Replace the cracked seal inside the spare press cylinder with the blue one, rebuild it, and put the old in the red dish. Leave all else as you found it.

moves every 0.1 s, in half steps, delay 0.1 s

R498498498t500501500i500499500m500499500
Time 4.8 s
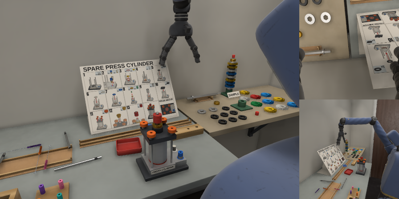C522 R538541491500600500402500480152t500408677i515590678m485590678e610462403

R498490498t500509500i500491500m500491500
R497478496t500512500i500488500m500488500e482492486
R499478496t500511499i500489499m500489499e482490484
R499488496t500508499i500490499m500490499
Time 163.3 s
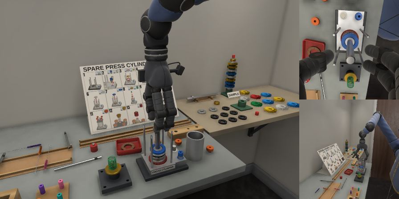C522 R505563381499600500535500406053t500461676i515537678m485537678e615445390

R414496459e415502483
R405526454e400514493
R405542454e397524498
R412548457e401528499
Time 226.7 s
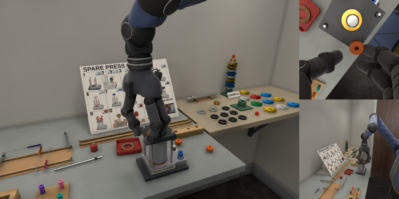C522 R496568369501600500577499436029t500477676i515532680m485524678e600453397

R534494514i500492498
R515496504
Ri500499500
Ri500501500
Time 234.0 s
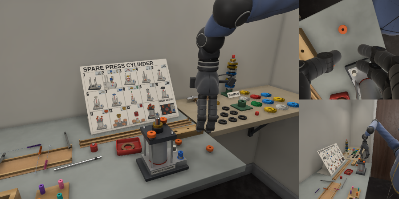C522 R546578397499600499487499401027t500474676i515524678m485524678e653470413

R521564509e512538529
R508546501e501526520
R502524498502500500500e500514512
R500506498
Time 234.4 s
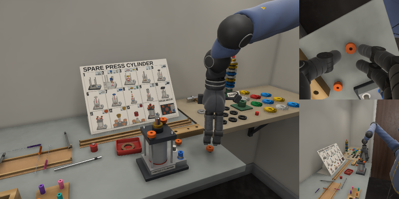C522 R552593400500600499483499401027t500474676i515524678m485524678e656478419

hold
hold
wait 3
R497498496
hold
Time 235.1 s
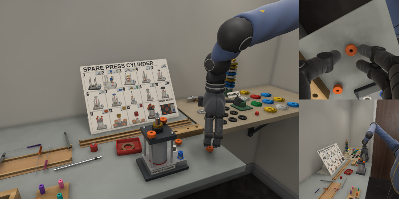C522 R553594400500600500483500401027t500474676i515524678m485524678e656478419

hold
R500504498
R500514498
R500524498
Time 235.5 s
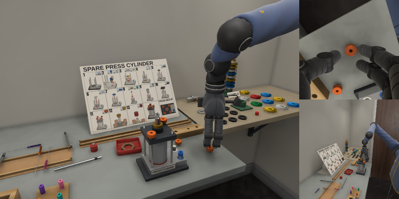C522 R552595400500600500483500401027t500474676i515524678m485524678e656478420

R499528496
R499524496
R500516498t500504500i500496500m500497500
Rt500511500i500489500m500489500
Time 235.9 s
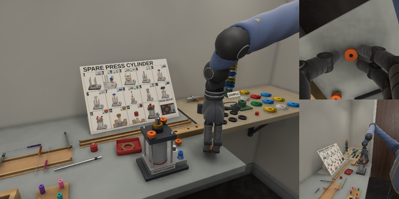C522 R552601400500600500483500401027t500474676i515524678m485524678e654481423

Rt500503499i500497499m500498499
Rt500501500i500498500m500499500
Rt500499500i500500499m500496501
Rt500499500m500497501
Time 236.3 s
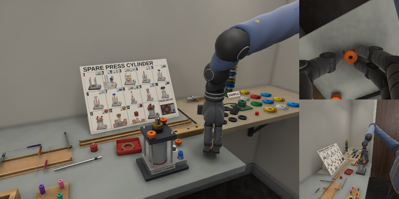C522 R553601400500600500483500401018t500479676i515520678m485519677e654482423

Rm500495500
Rt500504499i500498500m500498499
Rt500509497i500494498m500495497
Ri500495499m500496498
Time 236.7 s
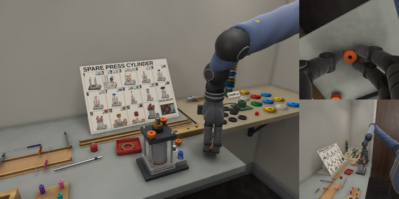C522 R553601400500600500483500401016t500479676i515519678m485516678e654482423

Rm500495498
Rt500508497i500494498m500494498
Rt500509497i500493497m500493498
hold
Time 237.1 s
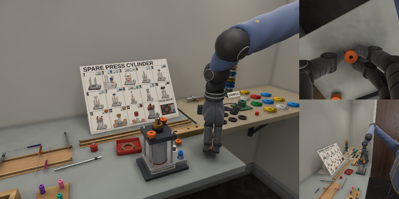C522 R553601400500600500483500401013t500481676i515518678m485515677e654482423

Ri500493498
R499496496
R499482496
R498464498e514484484
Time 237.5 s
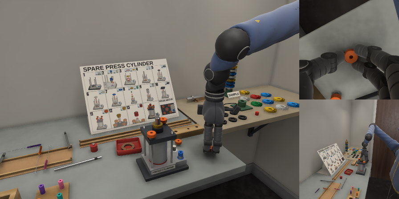C522 R553601400500600500483500401012t500482676i515517677m485516678e654482423

R498438498e518470471
R494414497e520462465
R481394494e509454460
R467386492t500510496i500493497m500491496e493448459
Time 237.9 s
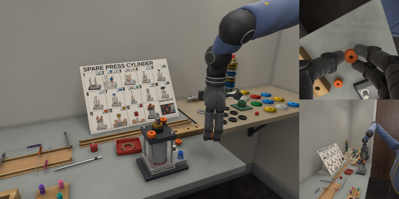C522 R552586400500600500483500401012t500482676i515517677m485516678e657476417

R446392485t500511496i500491497m500490496e467446462
R427402481t500513495i500490496m500489495e442440461
R408420478i500491497m500489496e422426446
R396434473t500511496i500493498m500491497e411436449
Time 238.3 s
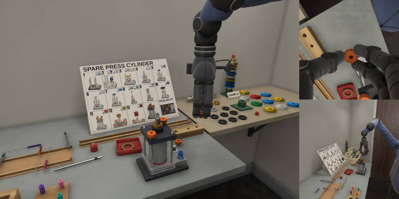C522 R539563397500600500483500401011t500482676i515516677m485515677e650463408

R389446472t500512495i500492497m500490496e403458466
R385454473t500513495i500490496m500489496e398474477
R385460473e396480479
R387466471e398484477
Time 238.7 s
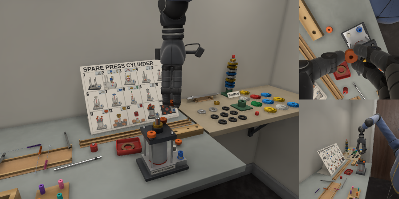C522 R515552391501600500483500401011t500482676i515516677m485515678e628451398

R404492472e412498489
R427524479e430514507
R458538489
R485534496
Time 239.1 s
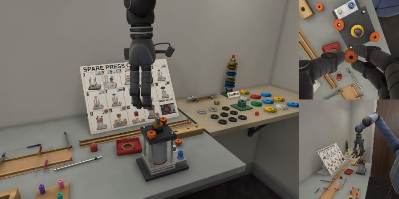C522 R496553387501600500483500401011t500482676i515516677m485515678e607450395

R500520498
Rt500512495i500492497m500490496
Rt500510497i500493498m500491497
Rt500509497i500494498m500492497
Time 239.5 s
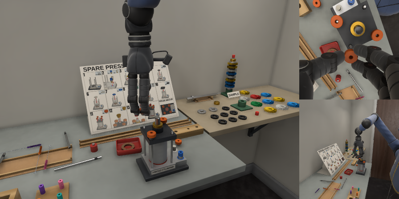C522 R495557387500600500483500401012t500482676i515517677m485515678e605452397

R500500498
R500508498
R499518496
R499530496
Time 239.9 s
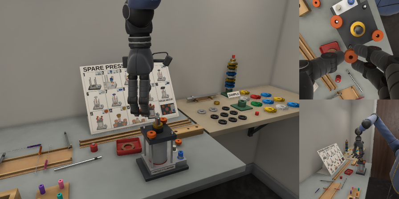C522 R495558387500600500483500401012t500481676i515517677m485515678e605453398

R499536496
R499530496
R500520498
R499514496
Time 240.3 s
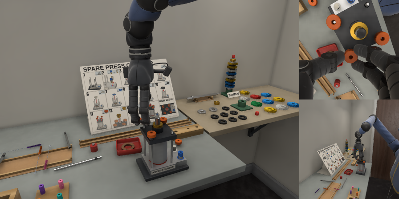C522 R495565387500600500483500401012t500481676i515517677m485515678e604456402

R499512496500504500500e499504506
R500506498500532500500e499508508
R502500498502560500500
R502500498502574500500t500511496i500492498
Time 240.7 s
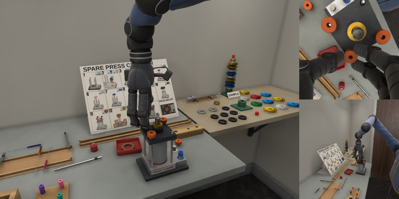C522 R496567387500600500467500406012t500481676i515517677m485515677e603457403

R501500496500576500500t500513495i500491497m500491497
R501500496500576500500t500514494i500489496m500490496e499520520
R499500496500576500500e499508508
R499500494500576500500t500514494e501490490
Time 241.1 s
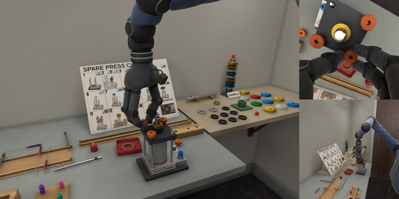C522 R496567386500600500422500438012t500481676i515517677m485515677e603461407

R501498494500572500500m500491497
R499494496502546500500e500500500
R499492496
R499492496500502500500t500512495i500491497m500492497
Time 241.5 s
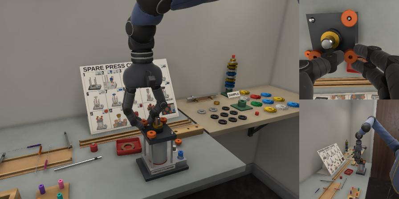C522 R496567386500600500403500475012t500481676i515517677m485515677e604460406

Rt500514495i500490497m500491497
Rt500514494i500489496m500490496
hold
Rt500511496i500492497m500492497
R497496496500496500500t500504499i500497499m500497499
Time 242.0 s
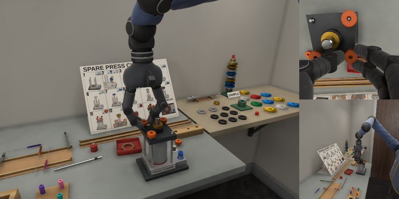C522 R496567386500600500403500475012t500481676i515517677m485515678e604460406

R498496498500490500500t500499500i500501500m500501500
R497496496500464500500t500498500i500502500m500502500
R496498497500436500500t500497500i500503500m500504500e496484482
R496498497500422498500t500497499i500504500m500505500
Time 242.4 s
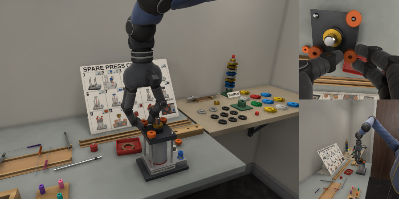C522 R496567386499600500410499457017t500478677i515519678m485517678e604460406

R494498503502424500500t500496499i500505500m500508500
R488500534500454500500m500506500
R481502557500484500500t500498500e490504501
R471502526e475504497
